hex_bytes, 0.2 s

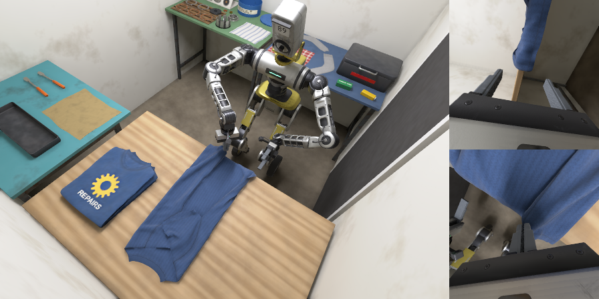R 89 1000 754, 3 99 -10, -96 0 -26, 3. L 292 1076 722, -56 0 -83, 0 100 0, 86. Base. Camera 1841, 7 80 60, 100 -8 0

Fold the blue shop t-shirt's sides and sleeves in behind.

80C7D385D7FC7FA7CBF3C800800800800800800380800800800
